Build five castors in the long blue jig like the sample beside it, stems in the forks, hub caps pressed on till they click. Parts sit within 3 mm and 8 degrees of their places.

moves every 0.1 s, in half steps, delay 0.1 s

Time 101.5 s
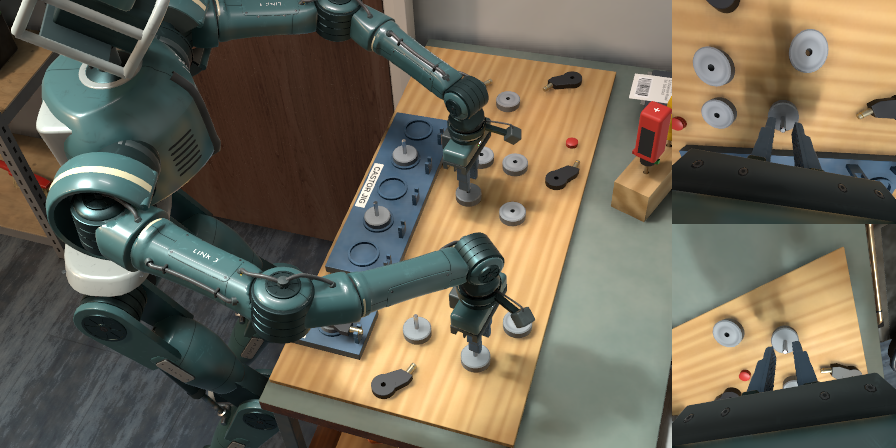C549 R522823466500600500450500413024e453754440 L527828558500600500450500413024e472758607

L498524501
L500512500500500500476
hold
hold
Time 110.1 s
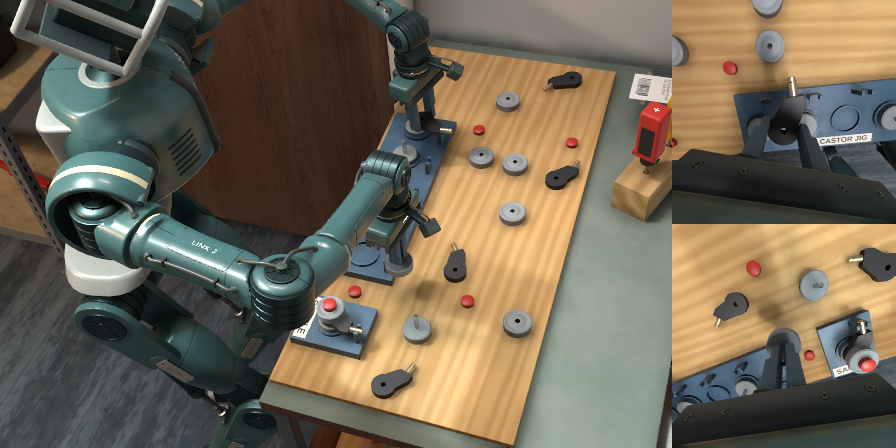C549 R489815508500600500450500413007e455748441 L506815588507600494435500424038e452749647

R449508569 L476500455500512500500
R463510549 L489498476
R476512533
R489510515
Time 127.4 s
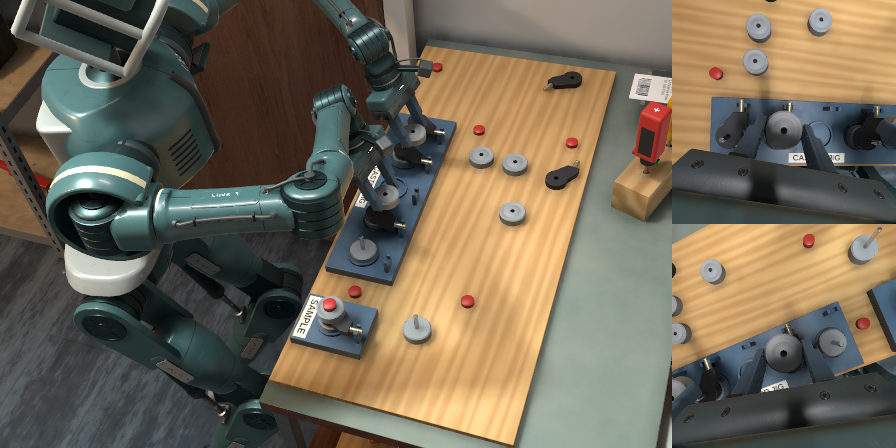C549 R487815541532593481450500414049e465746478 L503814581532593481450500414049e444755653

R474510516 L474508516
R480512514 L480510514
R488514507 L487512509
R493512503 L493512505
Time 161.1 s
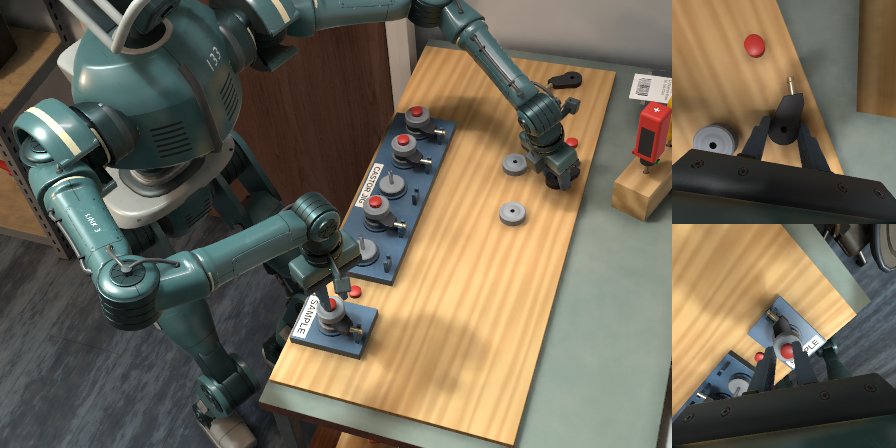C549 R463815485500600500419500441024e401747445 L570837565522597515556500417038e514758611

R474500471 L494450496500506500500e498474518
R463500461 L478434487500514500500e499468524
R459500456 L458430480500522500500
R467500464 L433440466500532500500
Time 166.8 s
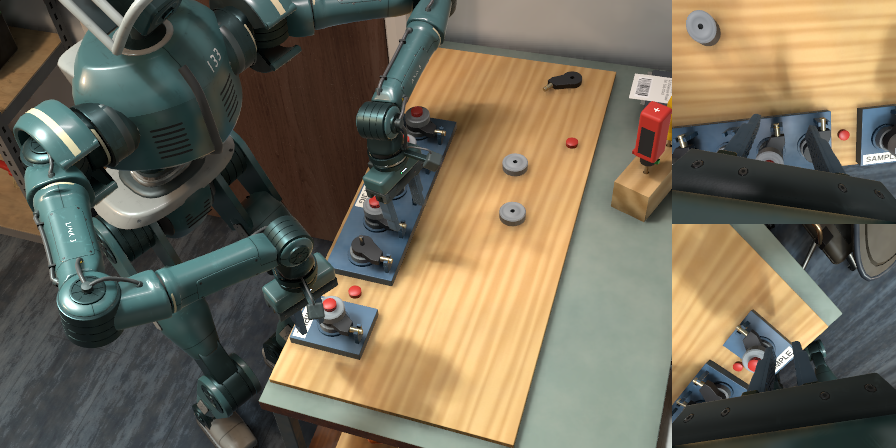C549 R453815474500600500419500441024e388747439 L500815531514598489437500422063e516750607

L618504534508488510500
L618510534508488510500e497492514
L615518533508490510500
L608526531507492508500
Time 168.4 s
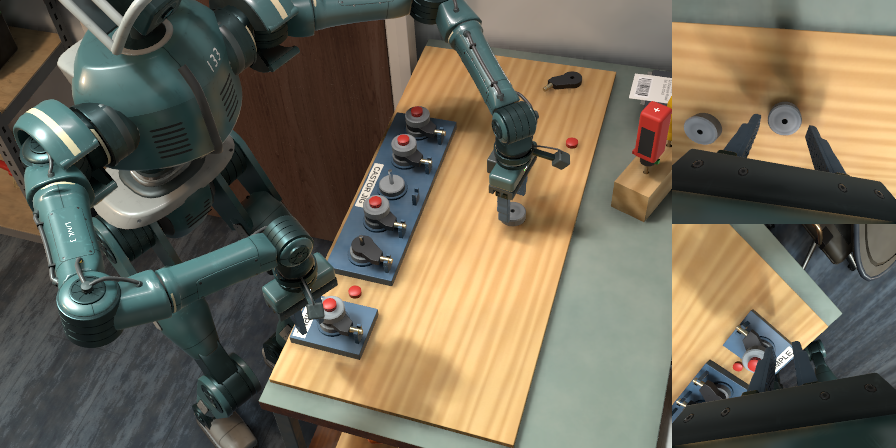C549 R453815474500600500419500441024e388747439 L546832544500600500450500413063e515755608

L500524500
L501514502500500500460
L500506500500500500460
L500502500500500500460
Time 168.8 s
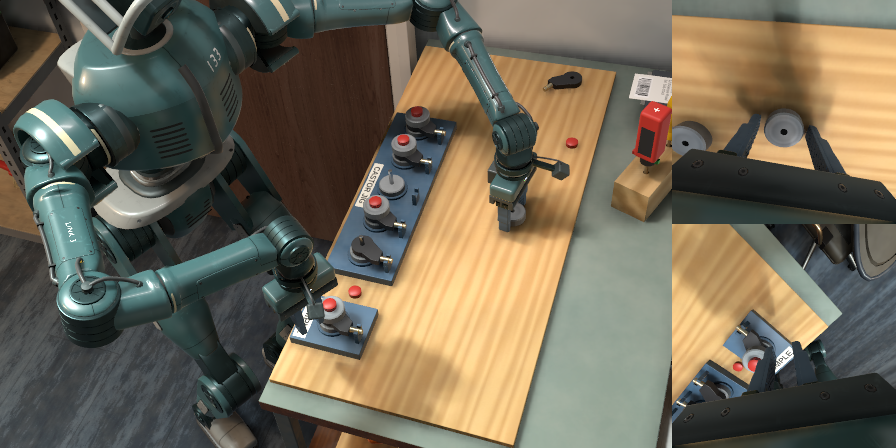C549 R453815474500600500419500441024e388747439 L546838544500600500450500413060e515757607

L500500500500500500460
L500500500498500501490
L500500500498500501490
L500496500500500500490
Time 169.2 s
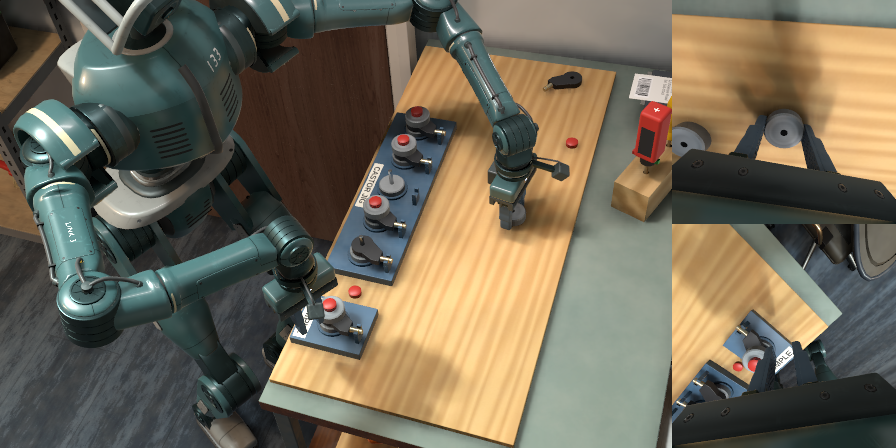C549 R453815474500600500419500441024e388747439 L546838544500600500450500413048e515757607

L497476499
L494452496e501474508
L478434493
L458430486
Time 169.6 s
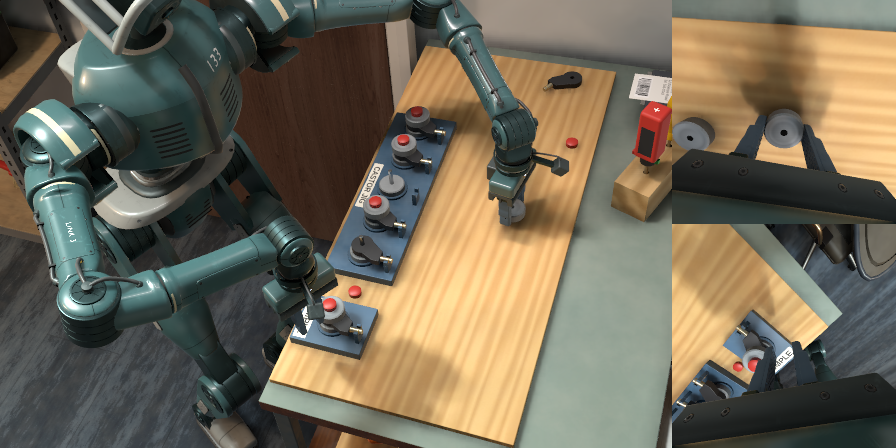C549 R453815474500600500419500441024e388747439 L546833544500600500450500413048e515755608

L431438477
L411448468
L394462464
L384472461e505488481
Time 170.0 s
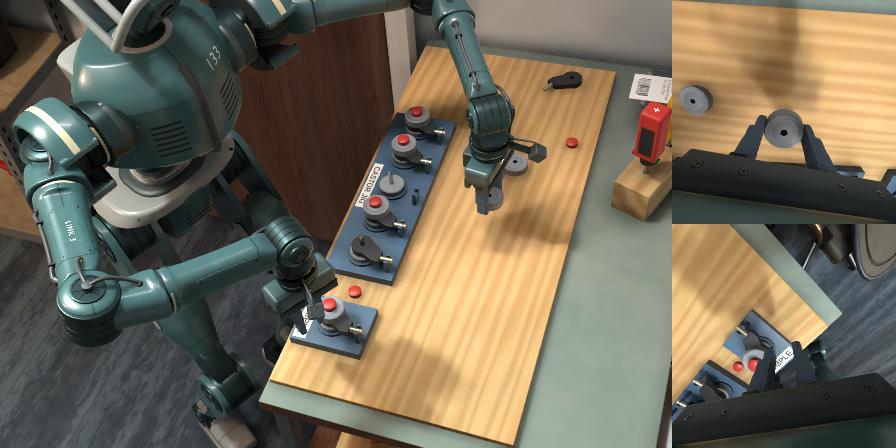C549 R453815474500600500419500441024e388746439 L533820539500600500450500413048e515751611

L380482461
L380488461
L379494459
L384498461
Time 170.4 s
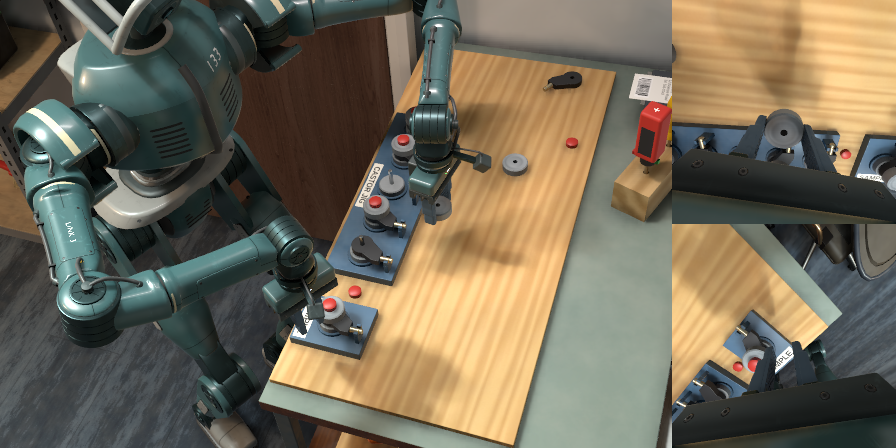C549 R453815474500600500419500441024e388747439 L508816531500600500450500414048e517749604

L396500465
L414500471
L436500479e497502454
L456500487e499496468
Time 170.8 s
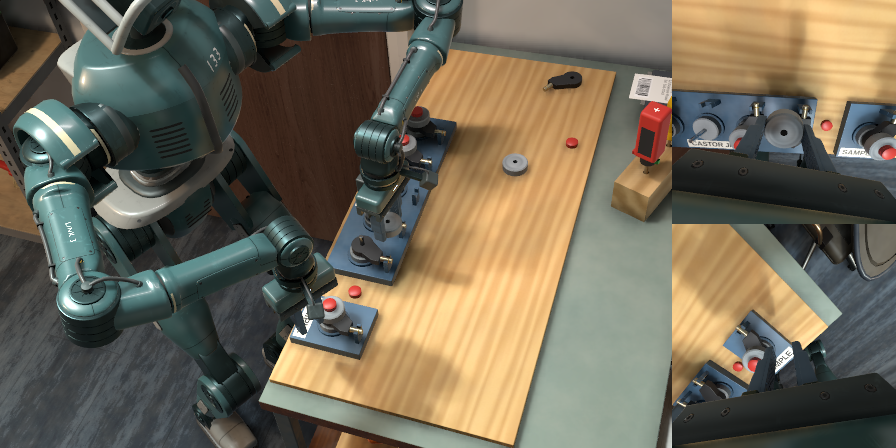C549 R453815474500600500419500441024e388747439 L486815523500600501450501413048e517752590

L478500493
hold
hold
hold
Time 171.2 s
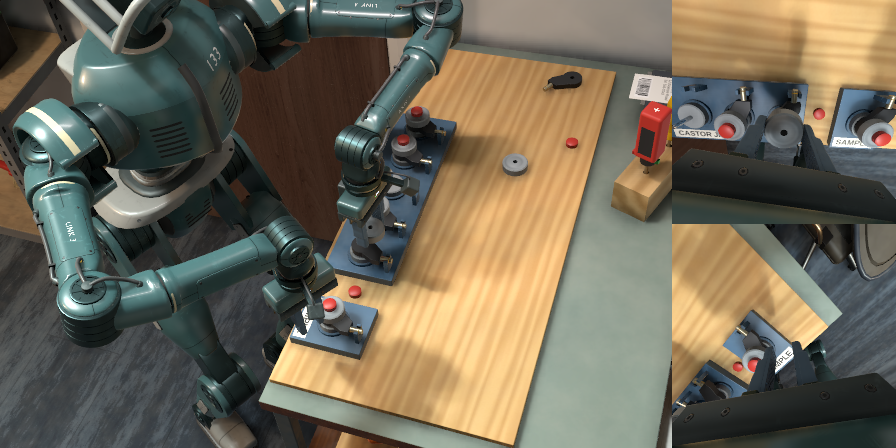C549 R453815474500600500419500441024e388747439 L480815521500600500450500413048e517751586

L490504506
L479508512
L475510514
L478510510
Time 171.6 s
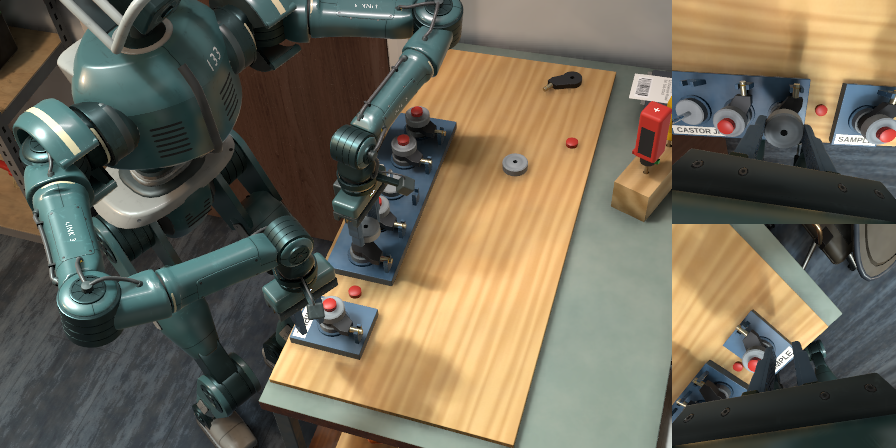C549 R453815474500600500419500441024e388747439 L477816523500600500450500413048e517752586

L486512508
L493512505
L498512501
L500512500
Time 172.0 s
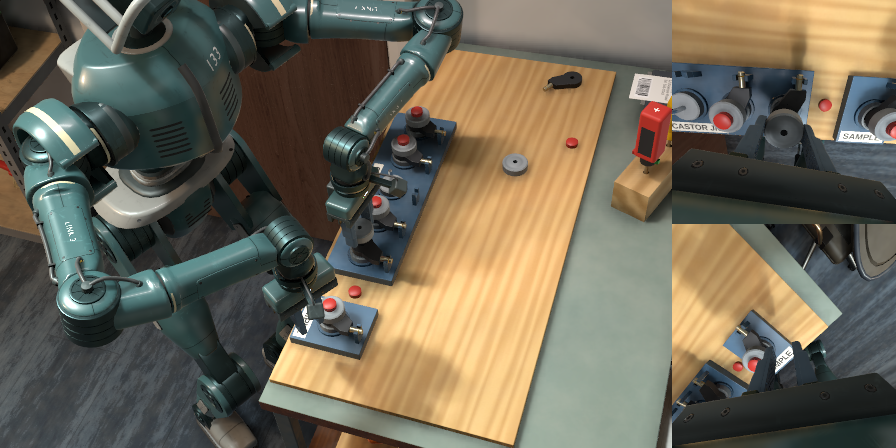C549 R453815474500600500419500441024e388747439 L475819524500600501450500413048e517753585

L502512499
L502510499
L500506500
hold
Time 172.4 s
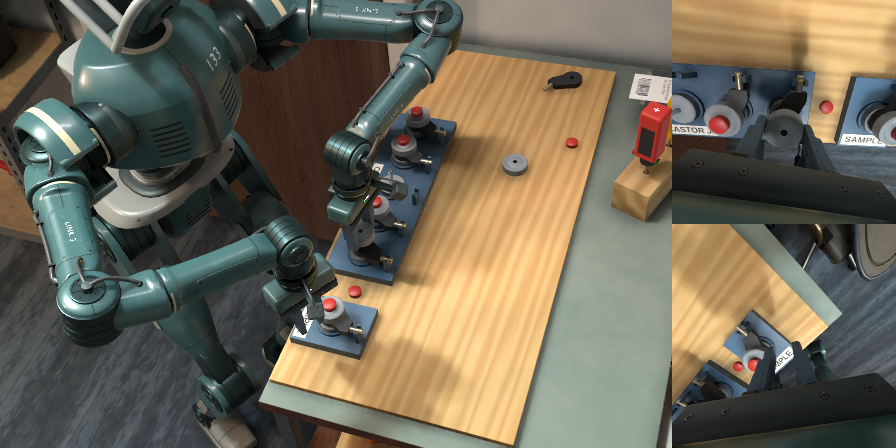C549 R453815474500600500419500441024e388747439 L475821524500600500450500413048e516755585

hold
hold
L500512500
L500524500
L500522500
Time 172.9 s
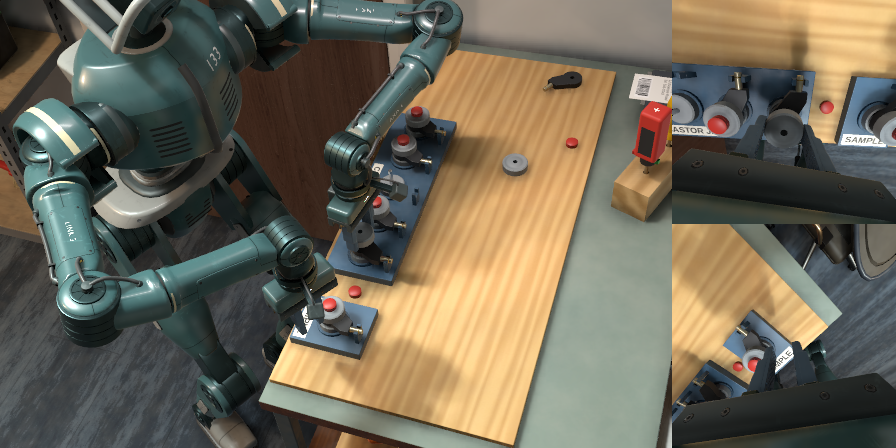C549 R453815474500600500419500441024e388747439 L475822524500600500450500413048e516755585

L500514500498500501515
hold
hold
hold
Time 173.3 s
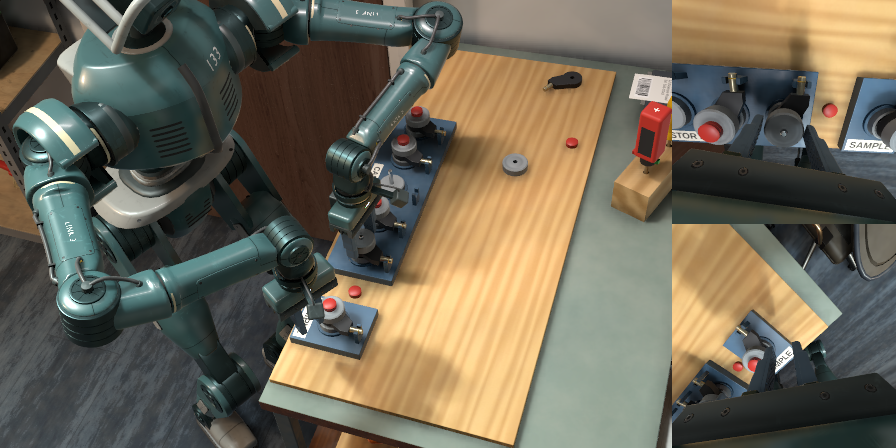C549 R453815474500600500419500441024e388747439 L475826524500600500450500413061e516757586

L500496500
L500476500
R501500504500500500513 L503454503500500500492
R512500519500506500500 L517452515500504500500
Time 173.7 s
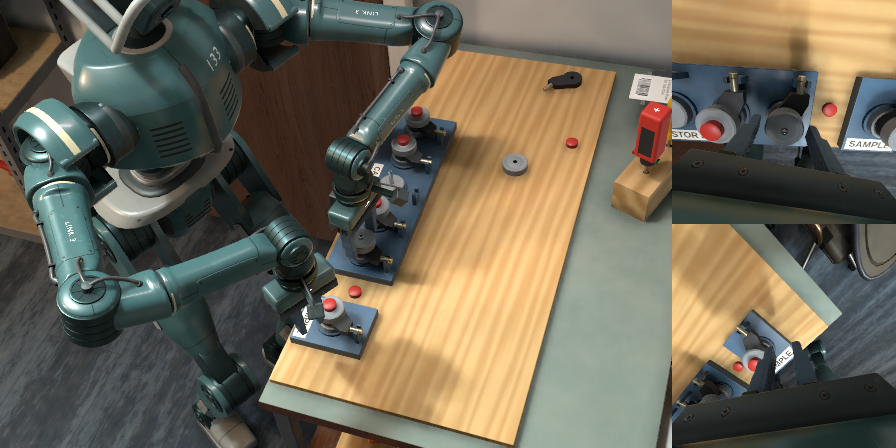C549 R453815474500600500419500441024e388747439 L475824524500600500450500413063e516756586

R525500542500514500500 L534464532502512499500
R542502570501530502500 L559480559503522501500
R553508589501546502500 L580492581503532503500e497478619
R557518598500556500500 L594498594504540505500e485478632
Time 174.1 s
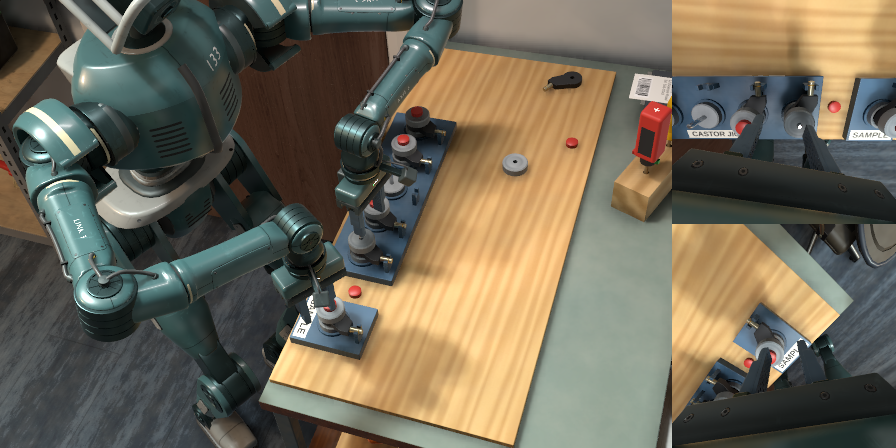C549 R458815482500600500413500451037e395747442 L482816531500600501443500418055e517752596

R556530594499558498500 L597500596504546505500e473484626
R545544577501552497500 L598500597506552504500e467486614
R532554554502540499500 L598502597508556503500
R517550528502524499500 L598500597508558503500
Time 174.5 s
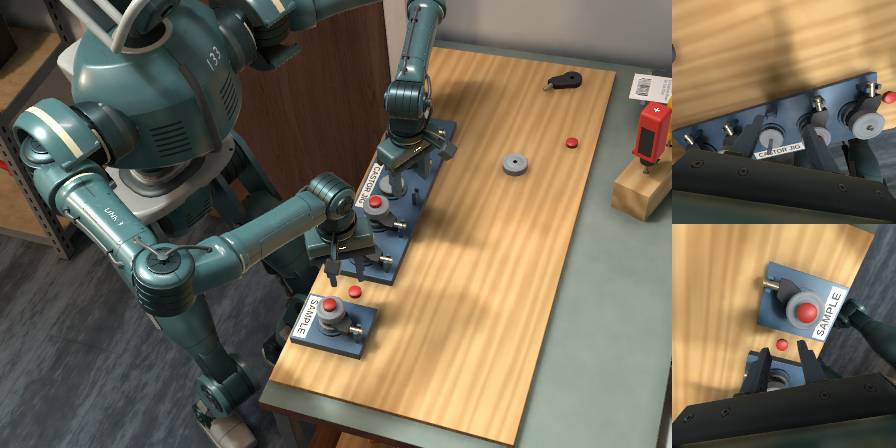C549 R469821501500600500401500488037e412753454 L502816551497600503420500440055e512748622

R509540512500512500500 L599500597508560503500
R501522504 L598500597507560502500
L599500597509562501500
L602500598508564499500
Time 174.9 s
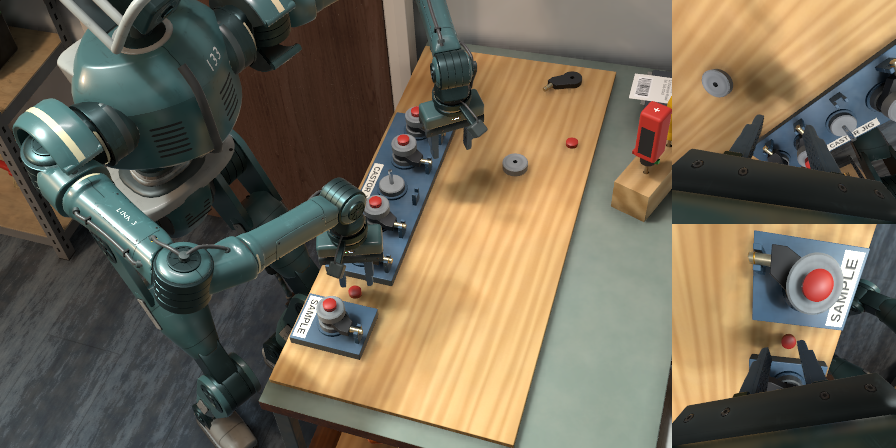C549 R471829505499600500400499500037e415758458 L522816572497600509402500478055e504747638

L602500598508564499500
L599500597508564499500
L601500596507564497500
L602500593507560495500
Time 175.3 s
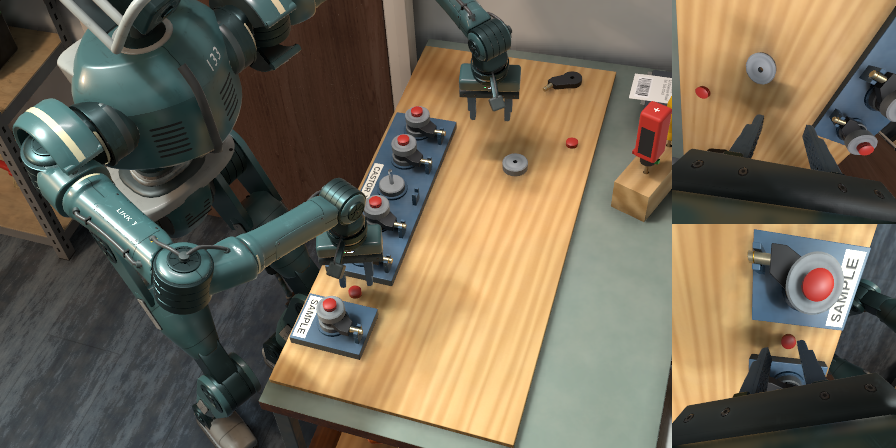C549 R471829505499600500400499500037e415758458 L543816593503599515403500523055e499746644

L605500595507560495500
L602502593507558495500
L602504592507554495500
L602512592505550496500
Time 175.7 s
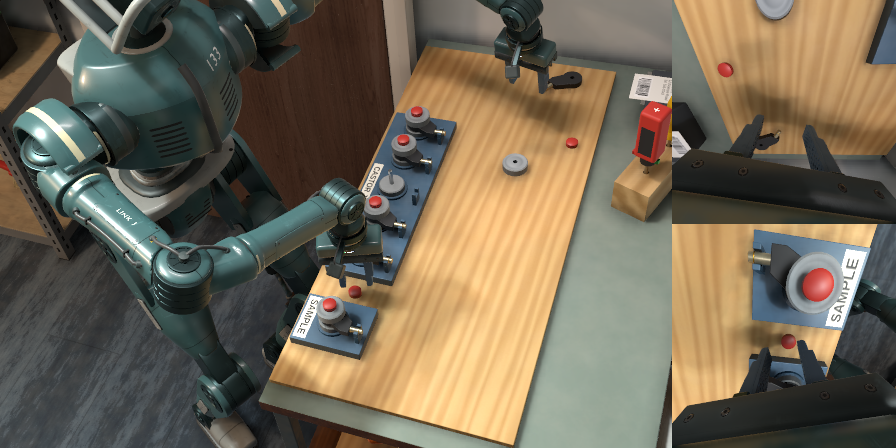C549 R471829505500600500400500500037e415758458 L564816614512598516421500561055e497746646

L600522588504548494500
R500500500500502500500 L586536574504540494500e530510461
L566546556502532495500e536510454
L542546531500520496500e527516459
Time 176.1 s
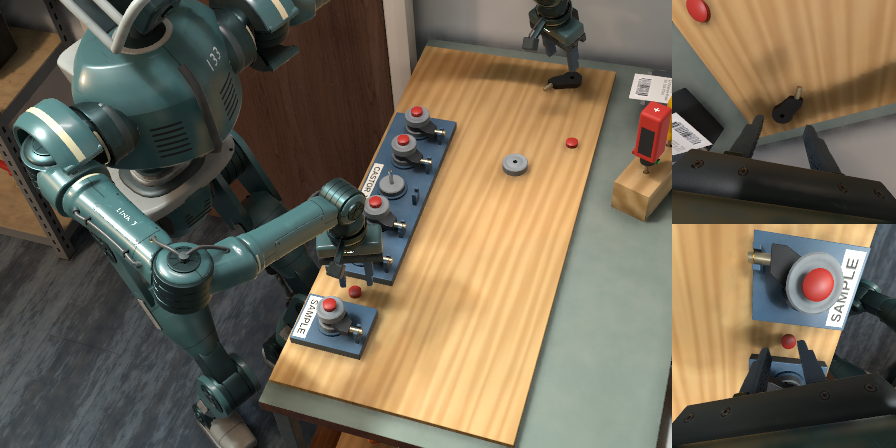C549 R471829505500600500400500500037e415758458 L584820633520597513445500583055e502748640

L525540514501512497500
L507526502502506499500
L503510497
hold
